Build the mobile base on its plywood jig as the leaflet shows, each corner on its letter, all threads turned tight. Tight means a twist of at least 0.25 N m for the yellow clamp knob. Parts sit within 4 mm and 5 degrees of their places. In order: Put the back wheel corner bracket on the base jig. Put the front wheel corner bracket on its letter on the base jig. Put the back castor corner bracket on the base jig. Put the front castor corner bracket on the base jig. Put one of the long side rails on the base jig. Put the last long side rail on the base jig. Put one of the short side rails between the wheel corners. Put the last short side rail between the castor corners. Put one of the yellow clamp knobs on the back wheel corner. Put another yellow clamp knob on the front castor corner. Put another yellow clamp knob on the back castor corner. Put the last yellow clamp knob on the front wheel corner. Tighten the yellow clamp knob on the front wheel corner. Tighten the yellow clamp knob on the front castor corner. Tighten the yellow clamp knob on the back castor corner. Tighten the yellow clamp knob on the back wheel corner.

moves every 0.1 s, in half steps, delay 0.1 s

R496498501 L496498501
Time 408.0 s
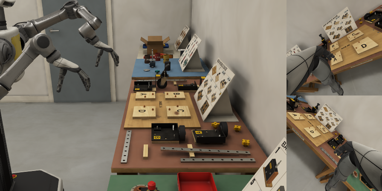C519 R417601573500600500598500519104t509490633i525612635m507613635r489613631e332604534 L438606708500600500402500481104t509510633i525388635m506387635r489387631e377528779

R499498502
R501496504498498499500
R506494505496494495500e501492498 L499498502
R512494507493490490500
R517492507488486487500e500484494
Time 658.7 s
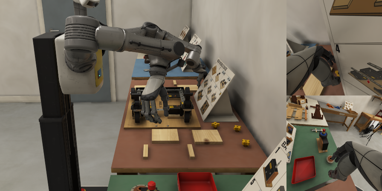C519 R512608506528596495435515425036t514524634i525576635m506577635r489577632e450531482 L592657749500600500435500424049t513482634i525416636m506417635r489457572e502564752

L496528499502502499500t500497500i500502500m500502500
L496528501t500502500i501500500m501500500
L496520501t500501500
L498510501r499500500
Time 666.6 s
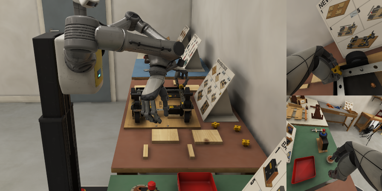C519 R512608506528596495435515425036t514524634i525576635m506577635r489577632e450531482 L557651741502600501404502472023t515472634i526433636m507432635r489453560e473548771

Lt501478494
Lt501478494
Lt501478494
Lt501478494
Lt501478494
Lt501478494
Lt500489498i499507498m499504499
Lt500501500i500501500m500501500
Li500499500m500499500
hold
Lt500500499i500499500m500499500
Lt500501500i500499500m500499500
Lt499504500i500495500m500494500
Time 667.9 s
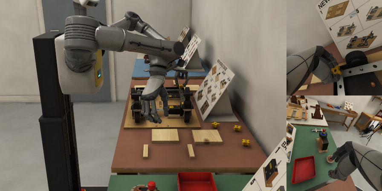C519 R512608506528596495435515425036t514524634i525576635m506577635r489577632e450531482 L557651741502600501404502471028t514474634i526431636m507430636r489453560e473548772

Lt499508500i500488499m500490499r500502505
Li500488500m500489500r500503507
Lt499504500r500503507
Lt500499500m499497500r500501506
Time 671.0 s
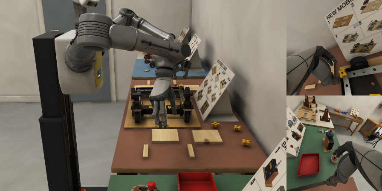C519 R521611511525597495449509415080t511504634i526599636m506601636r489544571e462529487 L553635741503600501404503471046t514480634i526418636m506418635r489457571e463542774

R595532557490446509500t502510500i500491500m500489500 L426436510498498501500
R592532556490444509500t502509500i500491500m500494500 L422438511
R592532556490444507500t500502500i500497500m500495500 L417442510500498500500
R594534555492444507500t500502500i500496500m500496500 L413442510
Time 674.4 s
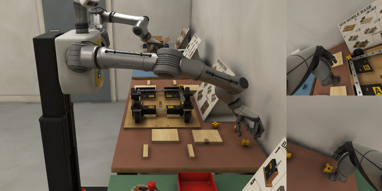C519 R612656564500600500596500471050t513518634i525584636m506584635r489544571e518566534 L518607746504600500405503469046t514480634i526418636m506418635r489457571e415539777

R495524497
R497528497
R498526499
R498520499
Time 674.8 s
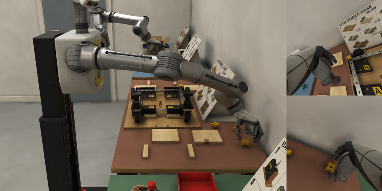C519 R612662564500600500596500471050t513518634i525584636m506584635r489544571e519569535 L518607746504600500405503469046t514480634i526418636m506418635r489457571e415539777

R498512499
hold
hold
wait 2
Rt501504500i500496500m500497500
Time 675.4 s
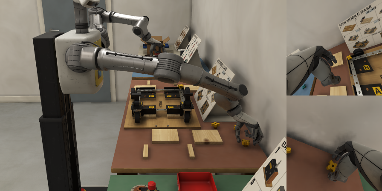C519 R612664564500600500596500471050t513518634i525584636m506584635r489544571e519571536 L518607746504600500405503469046t514480634i526418636m506418635r489457571e415539777

Rt501505500i500495500m500496500
Ri500495500m500496500
Rt501504500i500495500m500496500
Rt501503500i500495500m500496500
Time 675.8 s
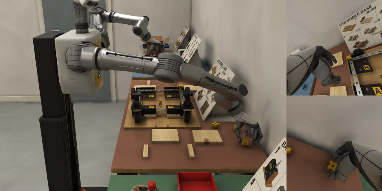C519 R612664564500600500596500471041t514522634i525579636m506580635r489544571e519571536 L518607746504600500405503469046t514480634i526418636m506418635r489457571e415539777

Rt501503500i500495500m500496500
Rt500503500i500495500m501496500
Rt501503500i500495500m501496500
Rt501503500i500495500m500496500
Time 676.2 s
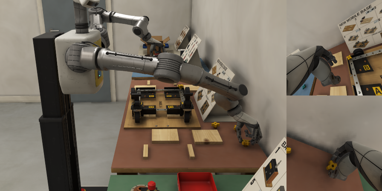C519 R612664564500600500596500471032t514525634i525572636m507575635r489544571e519571536 L518607746504600500405503469046t514480634i526418636m506418635r489457571e415539777

Rt501504500i500495500m500496500
Ri500494500m500496501
Rt500499500i500500499m500496500
Ri500500499m500495500
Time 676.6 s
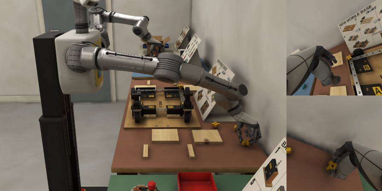C519 R612663564500600500596500471026t515527634i526568636m507571636r489544571e519571536 L518607746504600500405503469046t514480634i526418636m506418635r489457571e415539777

Rt501506499i499495499m500498499
Rt502516496i499491498m500496498r500500498
Rt502524494i498488497m499493497r500500497
R496494499t502524493m499492496r500500497
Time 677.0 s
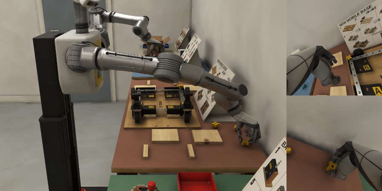C519 R612663564500600500596500471024t515528634i526567636m507569635r489544569e519571536 L518607746504600500405503469046t514480634i526418636m506418635r489457571e415539777

R496490499t502522494i498488496m499491496r500500497
R498480499t502521494r500500497
R498468499t502521494r500500497
R498464499t502522494r500501497
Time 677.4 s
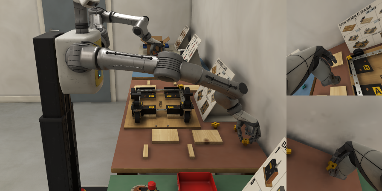C519 R612661564500600500596500471024t515528634i525567636m507569635r489544566e519569535 L518607746504600500405503469046t514480634i526418636m506418635r489457571e415539777

R497470497t502522494r500501497
R497480497t502522494r500501497
Rt502522494r500501497
Rt501522494
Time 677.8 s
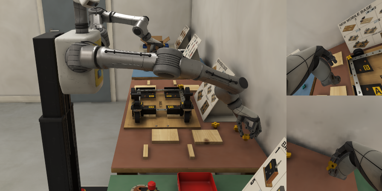C519 R611656564500600500596500470024t515528634i525567636m507569635r489545562e518565534 L518607746504600500405503469046t514480634i526418636m506418635r489457571e415539777

Rt501522494m500492497r500501498
Rt501522494r500501499
R498498499t501522494
Rt501521494
Rt501521494
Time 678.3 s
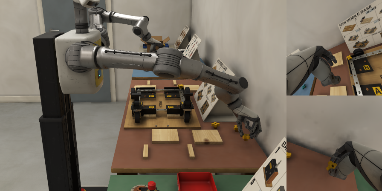C519 R611656564500600500596500471024t515529634i525567636m507569635r489546560e518565534 L518607746504600500405503469046t514480634i526418636m506418635r489457571e415539777

Rt501521494
R498492499t501521494
R498480499t501521494
R498456499t501521494
R497430497t501521494
R497404497t501521494e490444488
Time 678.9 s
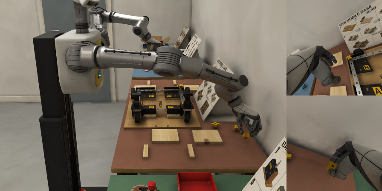C519 R611650564500600500596500471024t515529634i525567636m507569635r489546560e517560532 L518607746504600500405503469046t514480634i526418636m506418635r489457571e415539777

R496392499t501521494e489436491
R487388500500504500500t501521494e486434490
R472390504500510500500t501521494
R447406512501522502500t501521494
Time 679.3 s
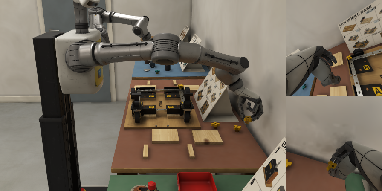C519 R610629564501600500595499469024t515529634i525567636m507569635r489546560e514546529 L518607746504600500405503469046t514480634i526418636m506418635r489457571e415539777

R422428519501534502500t501521494i498487496
R403454525501542502500t501521494
R394476528501546502500t501521494
R392492529499548502500t501521494
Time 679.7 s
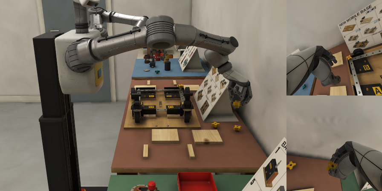C519 R594615569501600501585500447023t515528634i525567636m507569635r489546560e510532528 L518607746504600500405503469046t514480634i526418636m506418635r489457571e415539777

R390500529499548502500t501521494
R388502530499548502500t501521494
R386502531499550502500t501521494e506478534
R389500534499550504500t501521494e510484541
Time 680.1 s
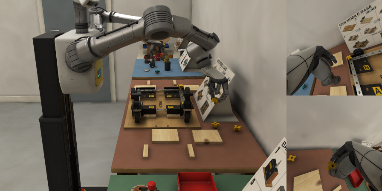C519 R575615574501600500565500424023t515528634i525567636m507569635r489546560e509527531 L518607746504600500405503469046t514480634i526418636m506418635r489457571e415539777

R391500540499550504500t501521494e513490544
R393502545501550504500t501521494e516498545
R394502549501552502500t501521494
R397502552499552502500t500521494
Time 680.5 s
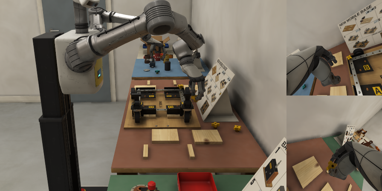C519 R553615583501600501535500406023t515528634i525567636m507569635r489546560e511524538 L518607746504600500405503469046t514480634i526418636m506418635r489457571e415540777

R400500558499552502500t500521494
R402500563501552504500t500521494
R405502566501552504500t500521494
R408502570501552504500t500521494e518514566
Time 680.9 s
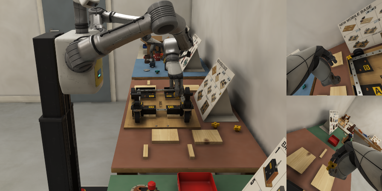C519 R533615595501600500499500400023t515528634i525567636m507569635r489546560e515525549 L518607746504600500405503469046t514480634i526418636m506418635r489457571e415540777

R412502575501552502500t500521494
R416500580501550502500t500521494
R419500583501550502500t500521494
R424500586501550502500t500521494
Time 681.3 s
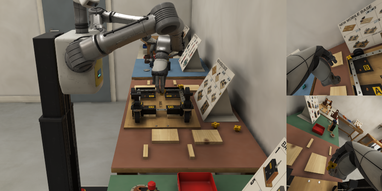C519 R515615610501600500464500407023t515528634i525567636m507569635r489546560e518527562 L518607746504600500405503469046t514480634i526418636m506418635r489457571e415540777

R424502588503550503500t500521494
R424502588503550503500t500521494
R426500587501550502500t500521494e502516560
R429508589501548502500t500521494m499493498e500516561
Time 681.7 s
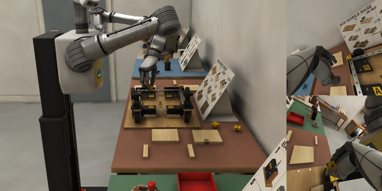C519 R500615628500600499434500424023t515528634i525567636m507569635r489546560e519531575 L518607746504600500405503469046t514480634i526418636m506418635r489457571e415540777

R430522586502546501500t500521494
R437546576502542501500t500521494
R451574559502534501500t500521494m500492497 L499498496
R467592537502522501500t500521494
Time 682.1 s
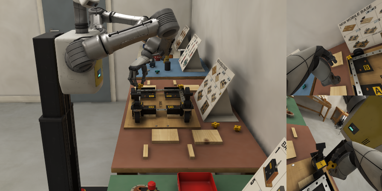C519 R487620646500600499414499449024t515529634i525567636m507569635r489546560e519535587 L518607747504600500405503469046t514480634i526418636m506418635r489457571e415540777

R481598518502512501500t500521494
R490584507t500521494
R494560502504502499500t500521494
R498532499t500521494
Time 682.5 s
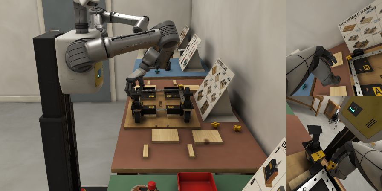C519 R483639651499600499409498458024t515529634i525567636m507569635r489546560e521549594 L518607746504600500405503469046t514480634i526418636m506418635r489457571e416540777

R498512499t500521494
Rt500521494
Rt500521494
Rt500521494
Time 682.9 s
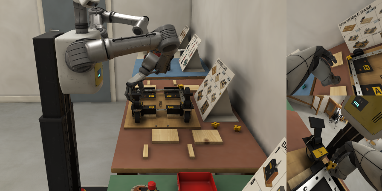C519 R483643652499600500409499459024t515529634i525567636m507569635r489546560e521552594 L518607746504600500405504469046t514480634i526418636m506418635r489457571e415540777

Rt500521494
Rt499521494
Rt499521494
Rt499521494
Rt499521494
Rt499521494
R499500498498500501500t499521494
R499504498496500501500t499521494i498487495
R499510498494500502500t499521494
R498520499t499521494
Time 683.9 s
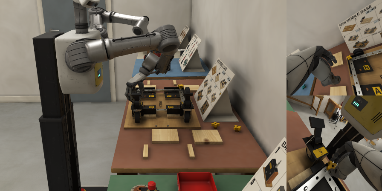C519 R483643652499600499409498459024t515529634i525567636m507569635r489546560e521552595 L518607746504600500405503469046t514480634i526418636m506418635r489457571e415540777

R498524499t499521494
R498524499t499521494
R499520498t499521494
R499518498t499521494
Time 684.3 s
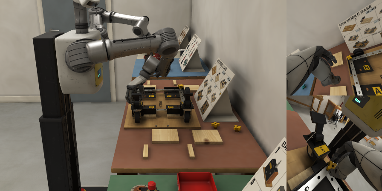C519 R483648652498600497409497459023t515528634i525567635m507569635r489546560e521556597 L518607746504600500405503469046t514480634i526418636m506418635r489457571e415540777

R498512499499510498500t499521494
R498506499499526498500t499521494
R498504499502544499500t499521494
R498502499502556499500t499521494
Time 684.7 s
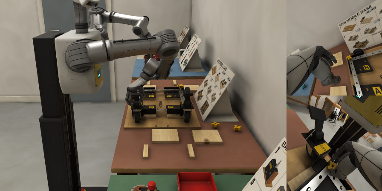C519 R483650652499600497406498466023t515528634i525566635m507569635r489546560e522557595 L518607746504600500405504469046t514480634i526418636m506418635r489457571e416539777

R498502501500564500500t499521494
R498504501501566502500t499521494e510498445
R500502500501564502500t499521494
R500502500500554500500t499521494
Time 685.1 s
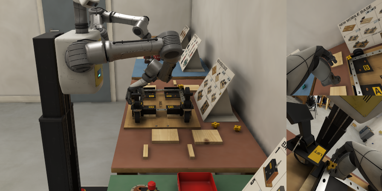C519 R483650652498600498400498508023t515528634i525566635m507569635r489546560e524557584 L518607746504600500405503469046t514480634i526418636m506418635r489457571e416539777

R500502500500538500500t499521494
R499502498502520499500t499521494
Rt499521494
Rt499521494
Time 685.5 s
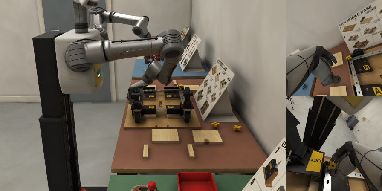C519 R483650652497600498406498535023t515528634i525566635m507569635r489546560e525555578 L518607746504600500405504469046t514480634i526418636m506418635r489457571e416539777

Rt499521494
Rt499521494
Rt499521494
Rt499521494
Rt499521494
Rt499511497i499494498m500496499
Rt500501500i500499500m500499500
Rt500499500i500501500m500501500
hold
Rt500499500i500501500m500501500
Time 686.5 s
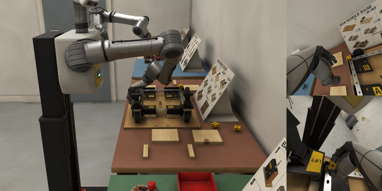C519 R483651652497600499406498535027t515526634i526568635m507571635r489546560e525556577 L518607746504600500405503469046t514480634i526418636m506418635r489457571e416539777

Ri500501500m500501500
R498500499t499495500i500505500m500505500
Rt499493500i500513500m500510500r500498505
Rt499493500m499510500r500497507
Rt499497500r500498508
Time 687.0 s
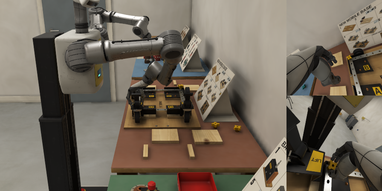C519 R483651652497600499407498535036t514523634i526574635m507576635r489546561e525556577 L518607746504600500405503469046t514480634i526418636m506418635r489457571e416539777

Rm500502500r500499506
Rr500500504
R499492498
R499480498
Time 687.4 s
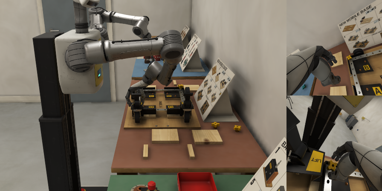C519 R483651653497600499407498535047t513519634i526582636m507582635r489543570e525556577 L518607746504600500405503469046t514480634i526418636m506418635r489457571e416539777

R498468499r500500501
R495464497
R497472497
R499486498
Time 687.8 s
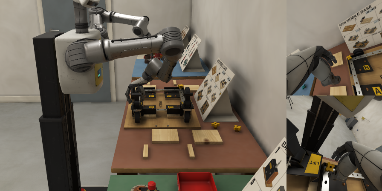C519 R483646652498600499407498535046t513519634i526582636m507582635r489544571e524552576 L518607746504600500405503469046t514480634i526418636m506418635r489457571e415539777

hold
hold
hold
hold
R498486499 L502500487500498500500t500502500i500498500m500498500
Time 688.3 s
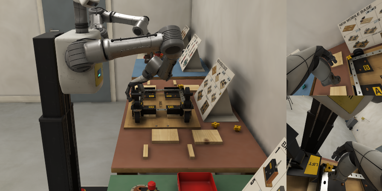C519 R483644653497600499407498536046t513519634i526582636m507582635r489544571e524551576 L518607746504600500405503469046t514480634i526418636m506418635r489457571e416539777

R498470499 L512502471
R499444496 L525504446500496500500
R499422496 L537508424500494500500t500501500
R501402489500498500500 L547510406500494500500
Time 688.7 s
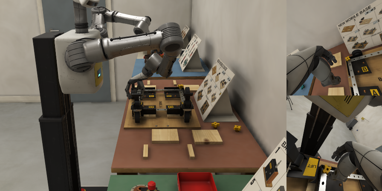C519 R483638653498600499406498535046t513519634i526582636m507582635r489544571e524546575 L521608741504600500406503467049t513481634i526416636m507416635r489457571e423538778

R502396479500494500500 L552512396500492500500
R507400460499490498500 L551512394500492500500
R510412438499486498500 L551514394500492500500e657486459
R514432416499482496500 L552512396500492500500
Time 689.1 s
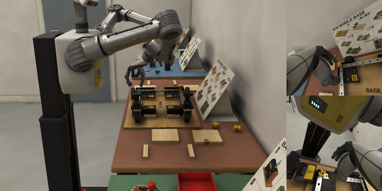C519 R484616647499600499405499531046t513519634i526582636m507582635r489544571e519530564 L532611719503600500408503462049t513482634i526416636m507416635r489457571e460534773

R516454401499478496500 L553510394502492499500
R519476392496474495500 L551512394500492500500
R521492389496472495500 L552514396500492500500
R521498389496474495500 L553514398500494500500e615506411
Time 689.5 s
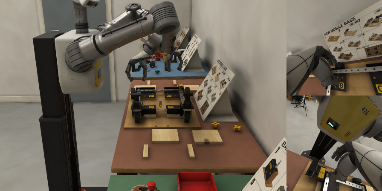C519 R488608630502600499402502518046t513519634i526582636m507582635r489544571e515525551 L542614700503600500410502457049t513482634i526416636m507416635r489457571e482534762

R519500390496474495500 L552514396500494500500
R520500387496474493500 L550512397500492500500
R520500387494472494500 L550512397500492500500
R520502387494472494500 L552512396500492500500
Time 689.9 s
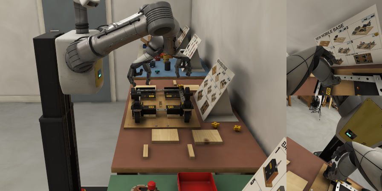C519 R492607607507600499400507499046t513519634i526582636m507582635r489544571e509524534 L553617679502600501412502452049t513482634i526416636m507416635r489457571e504535743

R520502387494474494500e458496431 L552512396499492498500
R520500387494474494500e454494430 L553514398499492498500
R521500389494474494500e450498434 L551514399498494499500
R521500389494474494500e447502437 L551514401498494501500
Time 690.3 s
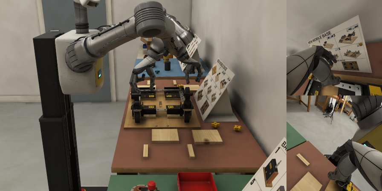C519 R497607584512599498403511480046t513519634i526582636m507582635r489544571e500523519 L565620657501600501416501446049t513482634i526416636m507416635r489457571e518540721

R519500390492474494500 L551514401500492500500
R519500390492474494500 L553514400499492498500
R521500389492474494500 L552520403499492498500
R521500389492474494500 L550536410499494498500
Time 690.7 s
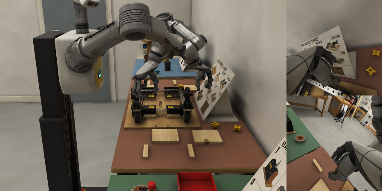C519 R501607562516599498409514462046t513519634i526582636m507582635r489544571e487524504 L575624636500600501419500442049t513482634i526416636m507416635r489457571e525546698

R519500392490474495500e437506452 L546552417499494498500
R520500394490474495500e437504457 L537574435
R522498393490474495500e435508457 L529590451497496497500
R519498392490474495500e431514458 L517598474
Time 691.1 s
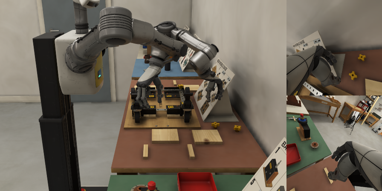C519 R506608536521598497419515443046t513519634i526582636m507582635r489544571e469526491 L585637616499600501421500438049t513482634i526416636m507416635r489457571e527561672

R519500392490474495500e432516462 L509596489
R517500399492476494500e436514469 L504574499
R516498409492480494500 L501548504499500498500
R513498431492484494500 L498522507
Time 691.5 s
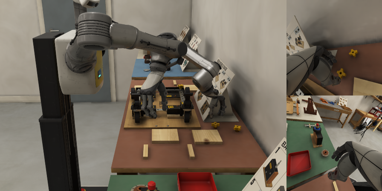C519 R510608517524597497430515431046t513519634i526582636m507582635r489544571e457529485 L587653613500600500422500437049t513482634i526416636m507416635r489457571e526570667

R507500456493490496500 L497506505
R502500479
hold
R498498501
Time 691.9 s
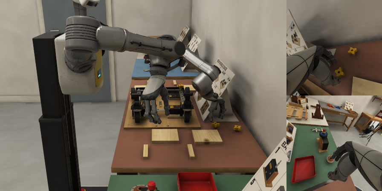C519 R512608506527596495436514425046t513519634i526582636m507582635r489544571e450530482 L587656613500600500422500437049t513482634i526416636m507416635r489457571e526572667

hold
hold
R496498501500498500500
hold
R499498502 L497498505
